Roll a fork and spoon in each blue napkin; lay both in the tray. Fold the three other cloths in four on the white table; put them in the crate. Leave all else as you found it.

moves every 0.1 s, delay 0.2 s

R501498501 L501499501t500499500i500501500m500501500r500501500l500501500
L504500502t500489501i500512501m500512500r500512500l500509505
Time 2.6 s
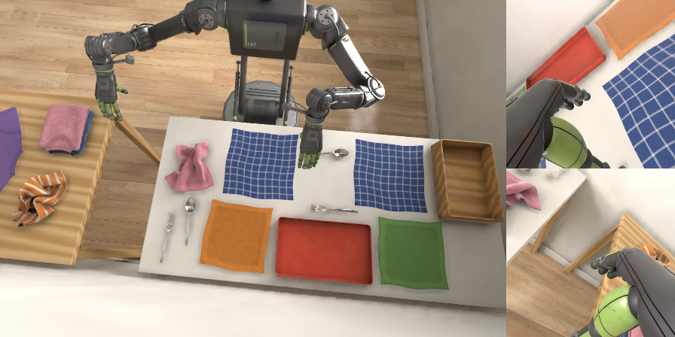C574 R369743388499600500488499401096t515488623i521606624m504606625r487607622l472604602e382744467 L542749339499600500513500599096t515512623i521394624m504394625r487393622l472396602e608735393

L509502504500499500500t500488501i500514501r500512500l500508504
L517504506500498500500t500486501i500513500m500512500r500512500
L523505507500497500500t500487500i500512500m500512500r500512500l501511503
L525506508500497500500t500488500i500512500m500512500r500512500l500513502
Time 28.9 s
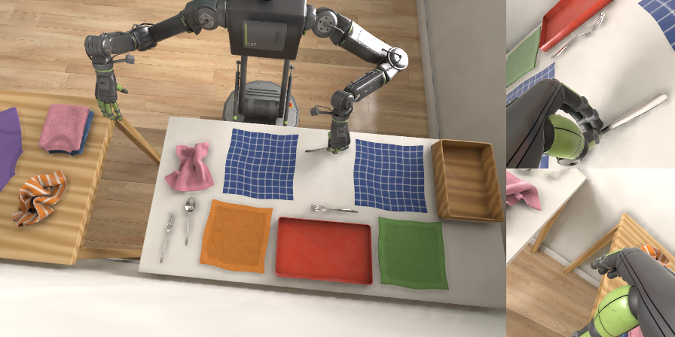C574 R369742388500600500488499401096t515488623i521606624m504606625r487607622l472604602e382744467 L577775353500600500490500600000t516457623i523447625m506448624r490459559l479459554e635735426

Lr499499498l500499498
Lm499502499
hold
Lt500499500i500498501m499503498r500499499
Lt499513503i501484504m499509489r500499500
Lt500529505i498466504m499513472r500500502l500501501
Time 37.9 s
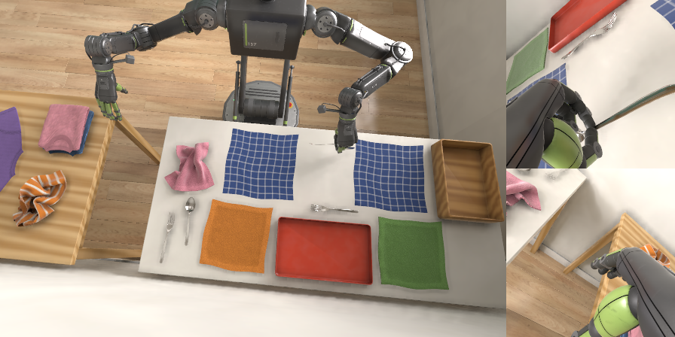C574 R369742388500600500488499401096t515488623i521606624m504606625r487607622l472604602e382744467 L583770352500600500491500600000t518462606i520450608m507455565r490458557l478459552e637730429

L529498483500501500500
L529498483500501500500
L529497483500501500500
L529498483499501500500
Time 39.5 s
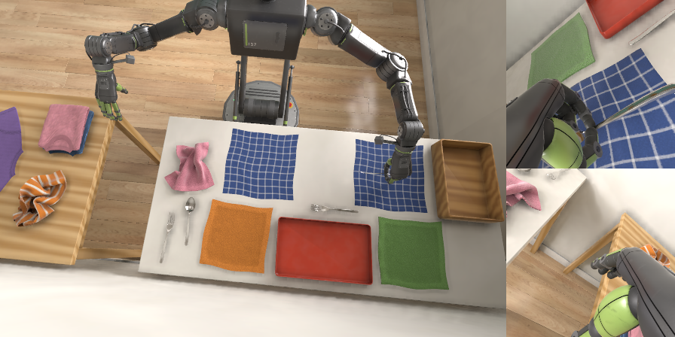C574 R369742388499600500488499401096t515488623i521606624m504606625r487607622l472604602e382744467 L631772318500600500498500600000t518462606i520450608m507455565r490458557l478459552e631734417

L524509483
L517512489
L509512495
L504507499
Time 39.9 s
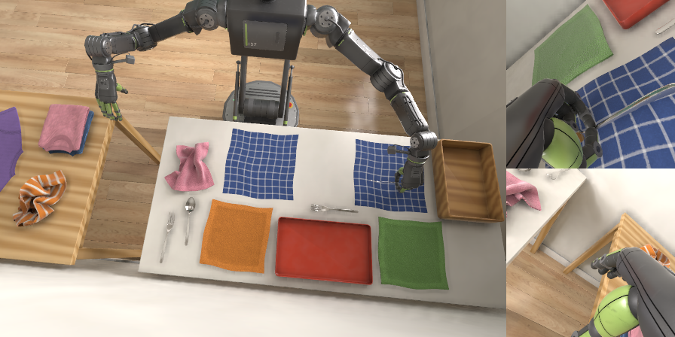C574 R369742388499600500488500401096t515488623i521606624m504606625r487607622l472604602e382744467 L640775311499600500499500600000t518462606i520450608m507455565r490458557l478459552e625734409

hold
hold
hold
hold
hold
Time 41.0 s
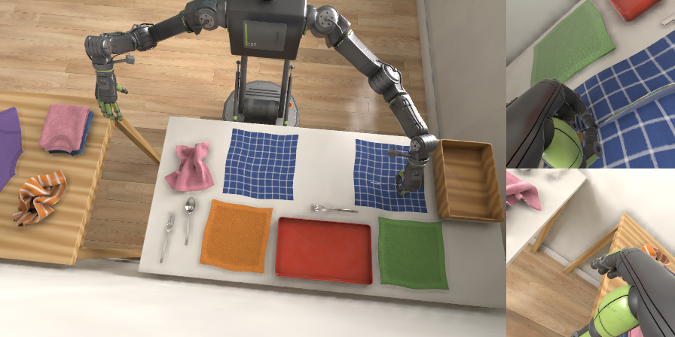C574 R369742388499600500488500401096t515488623i521606624m504606625r487607622l472604602e382744467 L642778310500600500498500600000t518462606i520450608m507455565r490458557l478459552e624734407

L500502501
L500504501
L500504501
L500504501
L500504501
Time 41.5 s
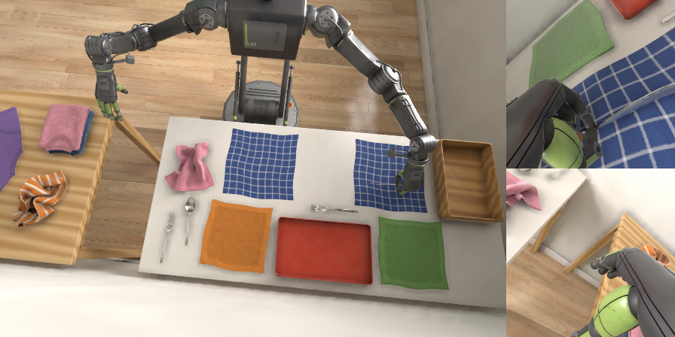C574 R369742388499600500488500401096t515488623i521606624m504606625r487607622l472604602e382744467 L642779310500600500498500600000t518462606i520450608m507455565r490458557l478459552e623735407

L500503501
L500501501
L500499501
hold
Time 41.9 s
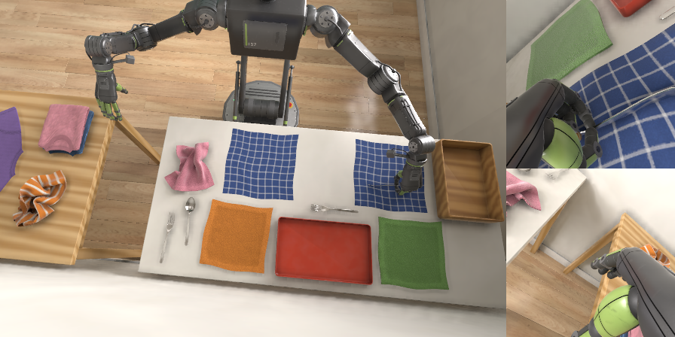C574 R369742388499600500488500401096t515488623i521606624m504606625r487607622l472604602e382744467 L641781310500600500498500600000t518462606i520450608m507455565r490458557l478459552e623736407

hold
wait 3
Lt500498499i500501500
L500499500t499500500i500501500
L500499499t500502500i500498500
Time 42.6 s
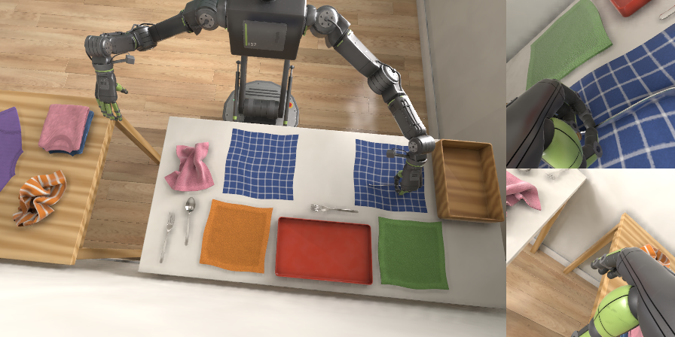C574 R369742388499600500488500401096t515488623i521606624m504606625r487607622l472604602e382744467 L641781310500600500498500600000t518462606i520450608m507455565r490458557l478459552e623736407

L500499498t501505501i500496500
L500500498t500511500i498486500m500501502r500500502l500500502
L500499498t500511500i498484500m500501505r500500503l501502503
L500497500t499505500i498489500m500501507r500500504l501502503
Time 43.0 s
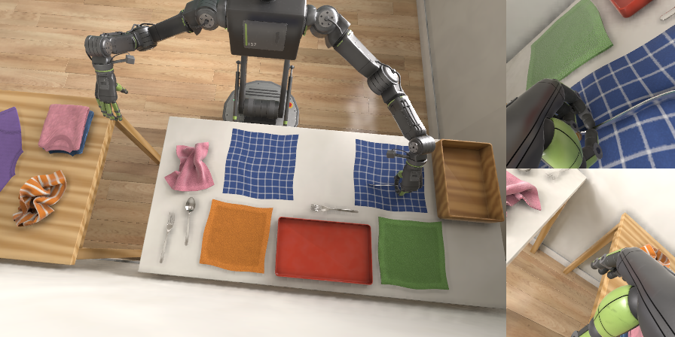C574 R369742388499600500488500401096t515488623i521606624m504606625r487607622l472604602e382744467 L641781310500600500498500600000t518464606i520447608m507455565r490458557l478459552e623735406

L500495501i499496500m500500506r500502505l500501502
Lt500499500m500500504l500500502
Lr500502503l500500502
Lm500500502r500500502
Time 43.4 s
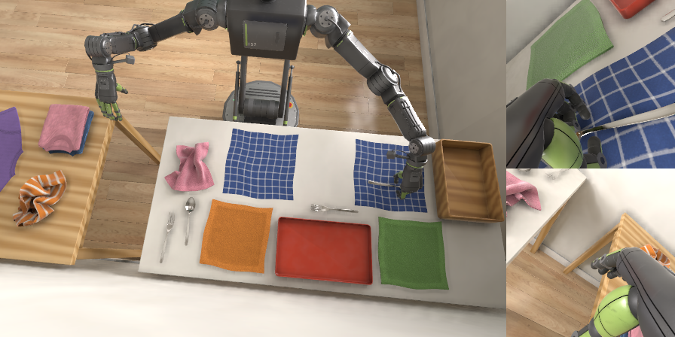C574 R369742388499600500488500401096t515488623i521606624m504606625r487607622l472604602e382744467 L641780309500600500498500600013t517473607i517433608m507457572r490458562l479461555e622735405

Lr500500502l500500502
L500497501
L499489501
L497481500l501500501
L491472499
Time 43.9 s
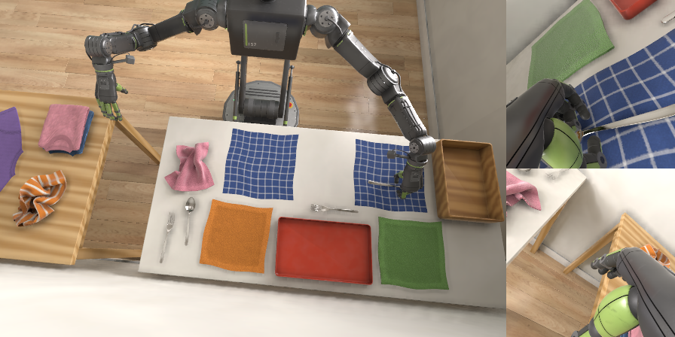C574 R369742388499600500488500401096t515488623i521606624m504606625r487607622l472604602e382744467 L641779309500600500498500600013t518473607i517433608m507457574r490460566l478461558e622735405

L483470497
L472478492500501499500
L464489489500502500500
L460496487500503500500
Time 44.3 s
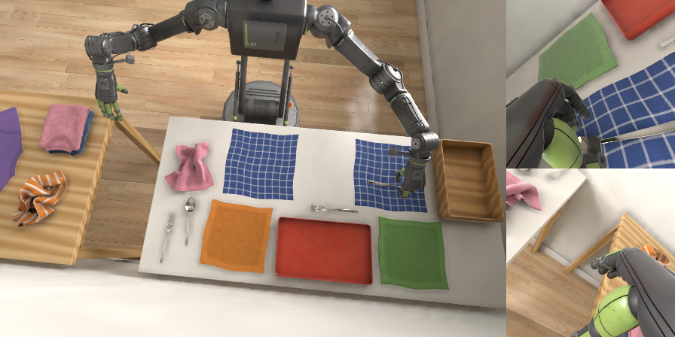C574 R369742388499600500488500401096t515488623i521606624m504606625r487607622l472604602e382744467 L634768307500600500499500600013t518473607i517433608m507457574r490460566l479461559e623732405

L460499487500503500500
L460500487
L460500488500502500500
L460500488500503500500
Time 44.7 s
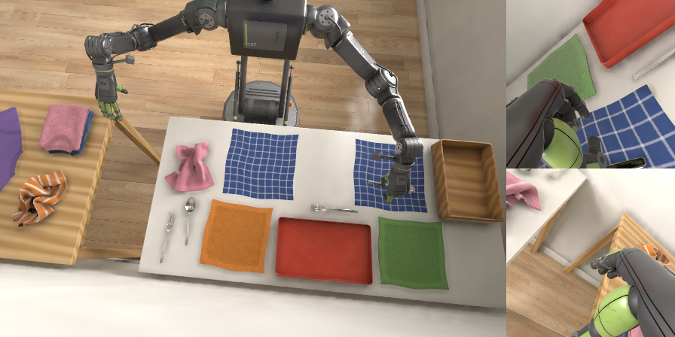C574 R369742388499600500488500401096t515488623i521606624m504606625r487607622l472604602e382744467 L619767303500600500502500600013t518473607i517433608m507457574r490460566l479461559e619733401

L460499487
L461499487499502500500
L461500487499502500500e483499486
L461501488500503500500
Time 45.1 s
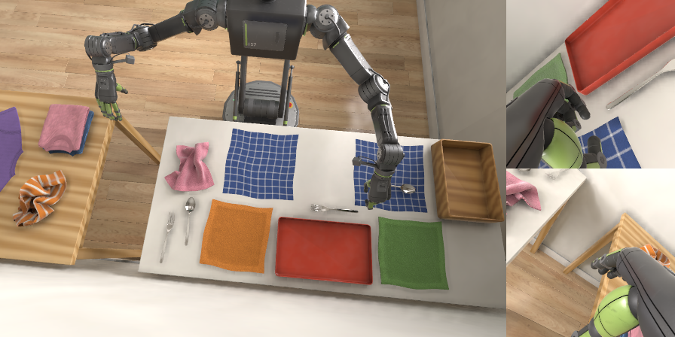C574 R369742388499600500488500401096t515488623i521606624m504606625r487607622l472604602e382744467 L601767297501600500505500600013t518473607i517433608m507457574r490460566l479461559e612735396

L461502488
L463507488500502500500
L466513488
L476516492
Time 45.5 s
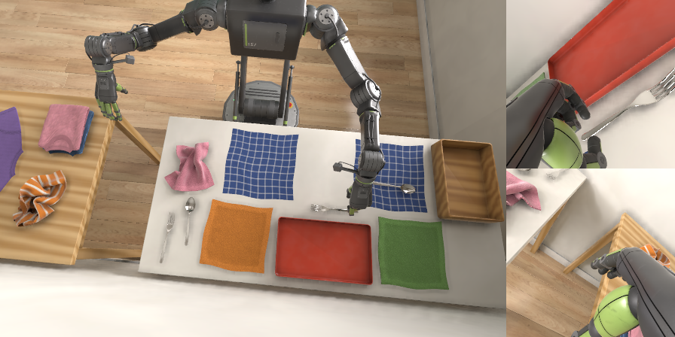C574 R369743388500600500488500401096t515488623i521606624m504606625r487607622l472604602e382744467 L582769291501600500509500600013t518473607i517433608m507457574r490460566l479461559e601735388

L486515495
L495509498
hold
hold
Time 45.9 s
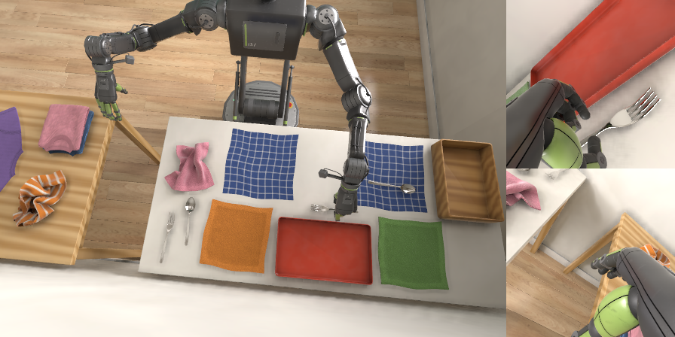C574 R369743388500600500488500401096t515488623i521606624m504606625r487607622l472604602e382744467 L574775289501600500510500600013t518473607i517433608m507457574r490460566l479461559e596736386

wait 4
L502499501
hold
hold
hold
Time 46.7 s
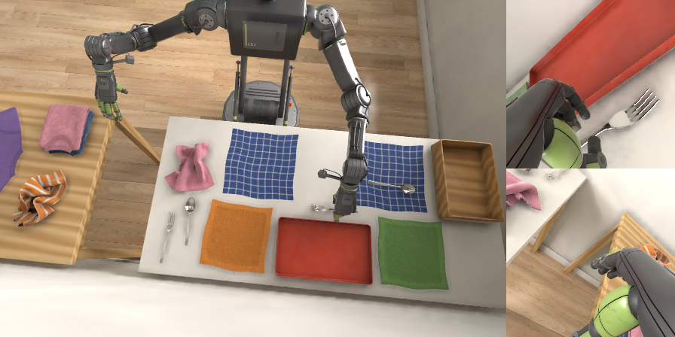C574 R369743388500600500488500401096t515488623i521606624m504606625r487607622l472604602e382744467 L574775289501600500510500600013t518473607i517433608m507457574r490460566l479461559e595737386

L501500501t500498499i500502499
L501502501t500496498i501504498m500500497r500500497l500500499
L502503500500500501500t500499500i500501500m499500500r500500499l500500501
L502504500t500498499i500502499m500500498r500500498l500500499
L502504500t500499501i500501501m500500501r500500501l500500501
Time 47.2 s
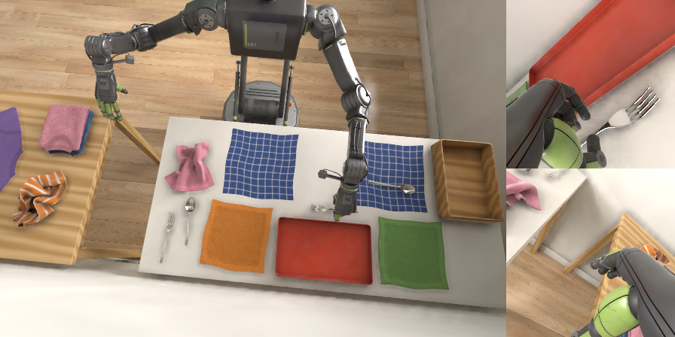C574 R369743388500600500488500401096t515488623i521606624m504606625r487607622l472604602e382744467 L575776289500600500510500600009t518470605i518435607m506457573r490460565l479461559e595737386

L502505500i500502500
L503505500t500501501i500500501
L502505500t500500501r500500501
L502505500499499501500
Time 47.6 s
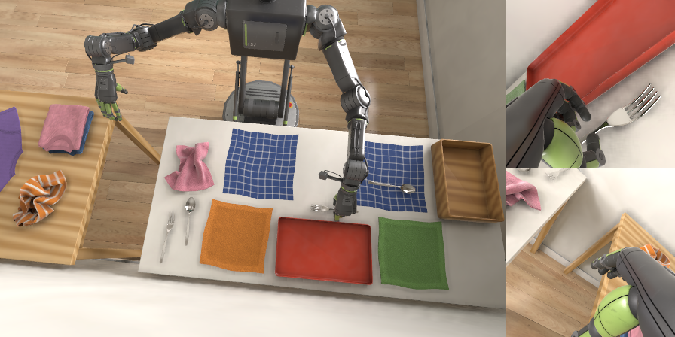C574 R369743388500600500488500401096t515488623i521606624m504606625r487607622l472604602e382744467 L576779288500600500510500600008t518470606i518436607m506457574r490460566l478461560e595738386

L501505501
L502505501500500500500t500500499
L501504501
L501504501
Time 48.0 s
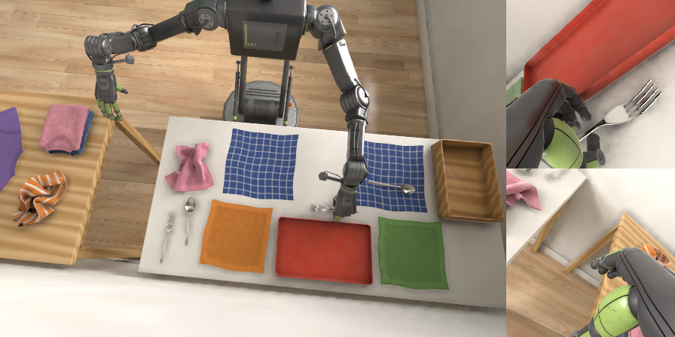C574 R369743388500600500488500401096t515488623i521606624m504606625r487607622l472604602e382744467 L576781288499600500509501600008t517470607i518436608m506457574r490460566l478461560e595739387

L501505501
L501504500
L500503500
L501499501
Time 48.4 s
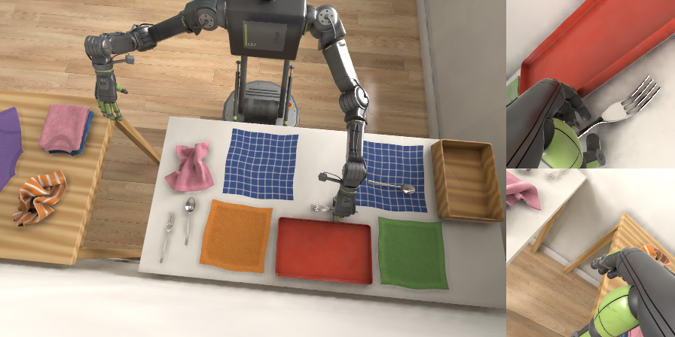C574 R369743388500600500488500401096t515488623i521606624m504606625r487607622l472604602e382744467 L576783288500600500509500600008t517470606i518436608m506457574r490460566l478461560e594739387

hold
Li500501500
hold
hold
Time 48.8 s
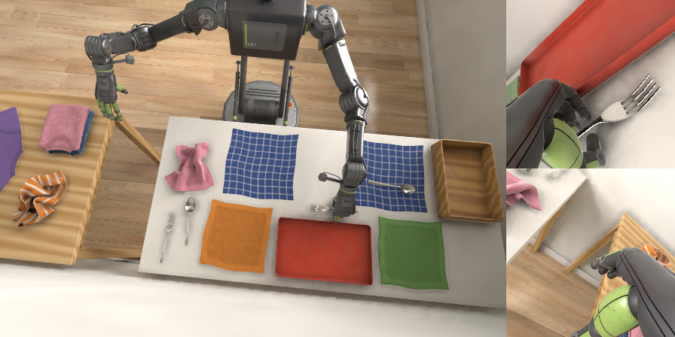C574 R369743388500600500488500401096t515488623i521606624m504606625r487607622l472604602e382744467 L576783288500600500509500600008t517470606i518436608m506457574r490460566l478461560e594740387

hold
Lt500495500i500505500
hold
L500499501i501505500
Li501505500
Lt500499500i501505500
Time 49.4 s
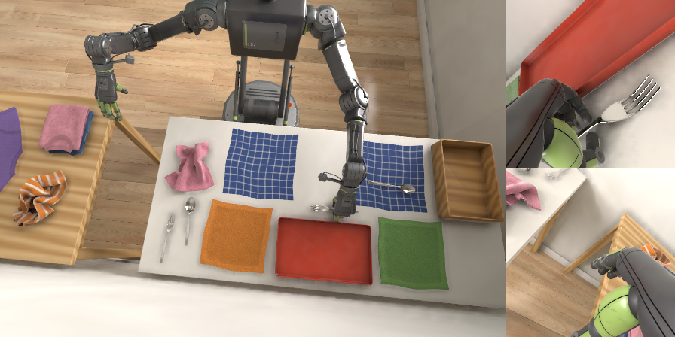C574 R369743388500600500488500401096t515488623i521606624m504606625r487607622l472604602e382744467 L576783288500600500509500600003t517466606i518440608m506457574r490460566l478461560e594739387

Lt500498500i500505500
Lt500499500i500501499
Lt500500499i500502498r500500499l501500499
Lt501498498i501504497m500500497r500500497l501500497
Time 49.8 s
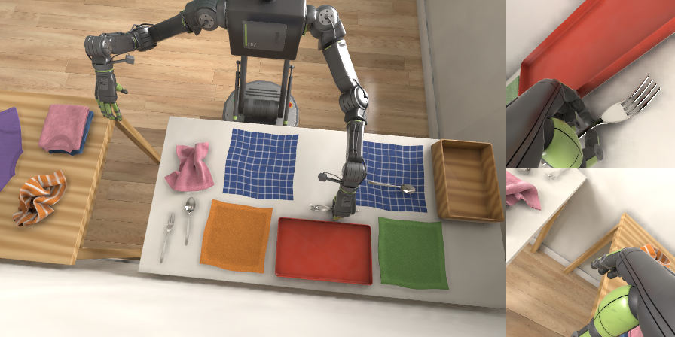C574 R369743388500600500488500401096t515488623i521606624m504606625r487607622l472604602e382744467 L576783288500600500509500600000t517464606i519445609m506457574r490460566l478461560e594740387

hold
Lt501496499i501504499m500500497r500500497l501500497
Lt500496499m500500497r500500497l500500498
Lm500500497l500500498
Lm500500497r500500497l500500498
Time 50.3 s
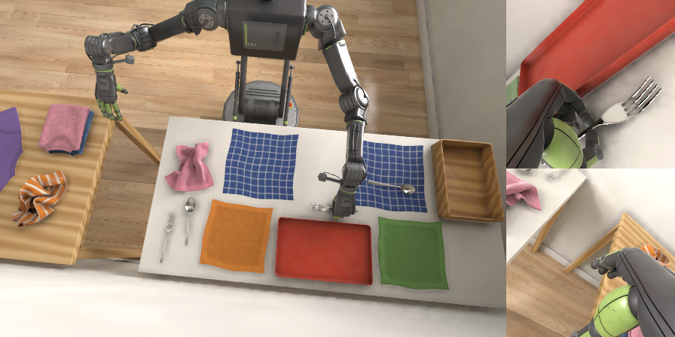C574 R369743388500600500488500401096t515488623i521606624m504606625r487607622l472604602e382744467 L576783288500600500509500600000t518464606i519446608m506457570r490460563l479461556e594740387

Lm500500497l501499498
hold
Lm500499498r500499499l500499498
hold
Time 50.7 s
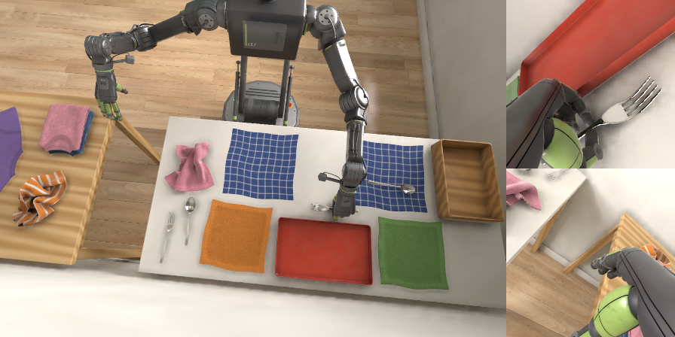C574 R369743388500600500488500401096t515488623i521606624m504606625r487607622l472604602e382744467 L576783288500600500509500600000t518464606i519446608m506456566r490460559l479459553e594740387

hold
Lr500499499
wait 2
L501499500m500500499r499499499
L502498500
L501496501
L501494501
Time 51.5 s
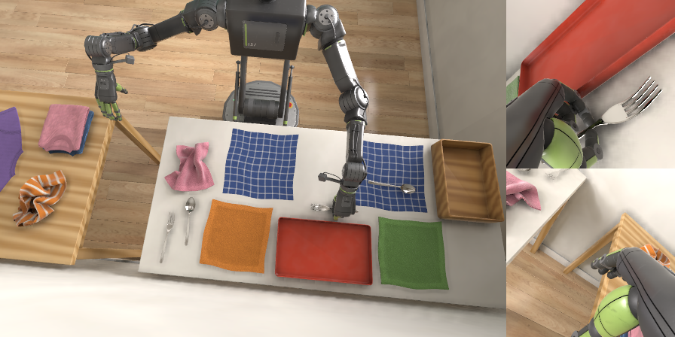C574 R369743388500600500488500401096t515488623i521606624m504606625r487607622l472604602e382744467 L576783288500600500509500600000t518464606i519446608m506456564r490458558l478459552e594739387

L501492501
L501491501
L501490501
L501490501
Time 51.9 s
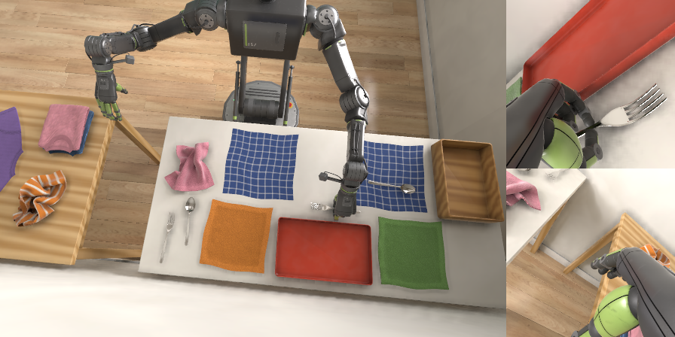C574 R369742388500600500488500401096t515488623i521606624m504606625r487607622l472604602e382744467 L576780288500600500509500600000t517464606i519446608m506456564r489458557l478459552e594739386

L501489501
L501490501
L501490501
L501491501
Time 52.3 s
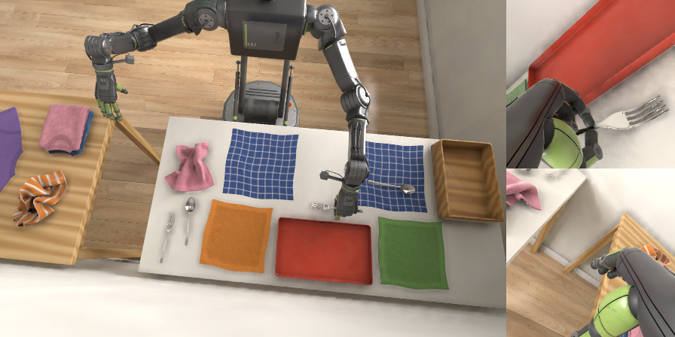C574 R369743388500600500488500401096t515488623i521606624m504606625r487607622l472604602e382744467 L576776288500600500509500600000t517464606i519446608m506456564r489458557l478459552e595737386

hold
L501497501
hold
Lt501496498i500504498
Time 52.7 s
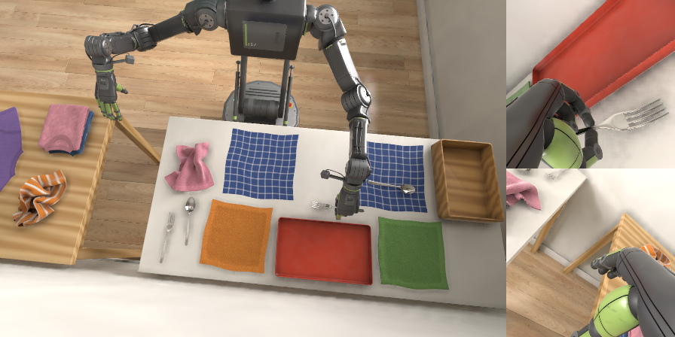C574 R369743388500600500488500401096t515488623i521606624m504606625r487607622l472604602e382744467 L576774288500600500509500600000t517464606i519446608m506456564r489458557l478459552e595736386

hold
L500496501t501497499i500502500m500500501
L500493502i500501500m500500502r500500501l500500501
L500491502m500500503r500500502l500500502
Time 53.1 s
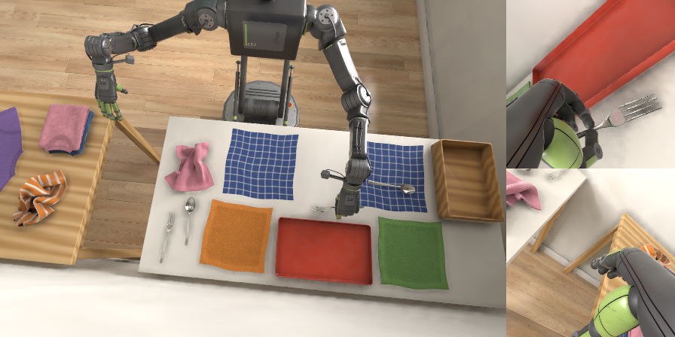C574 R369743388500600500488500401096t515488623i521606624m504606625r487607622l472604602e382744467 L576774288500600500509500600000t518464606i519448607m507456564r489458557l478459552e595736386

L500491502t500497498
L499490502m500500502r500500502
L500491503
L501491503
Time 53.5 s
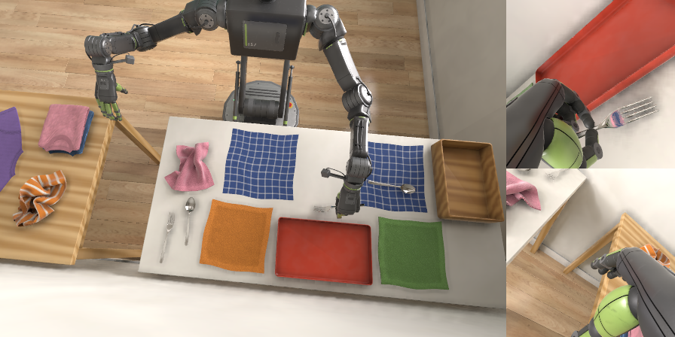C574 R369743388500600500488500401096t515488623i521606624m504606625r487607622l472604602e382744467 L576770288500600500509500600000t518463606i519447608m507456567r490458560l478459554e596735386

L501491503
L500491503
L500491503
L501491503
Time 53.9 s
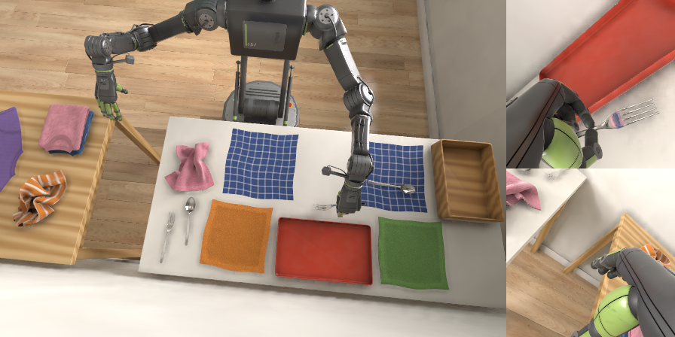C574 R369743388500600500488500401096t515488623i521606624m504606625r487607622l472604602e382744467 L576767289500600500509500600000t518463606i519447608m507456568r490458560l478459554e597734386

L501492503
L501495503i500502499
hold
hold
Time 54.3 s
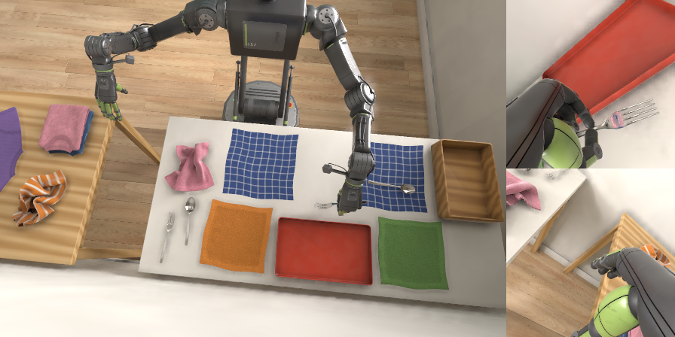C574 R369743388500600500488500401096t515488623i521606624m504606625r487607622l472604602e382744467 L576764290500600500509500600000t518463606i519447608m507456568r490458560l478459554e597734386

L501499501r500500499
L502499501i501503499m500500499
L505499504
L510498508t501497498
L516498512t501496498
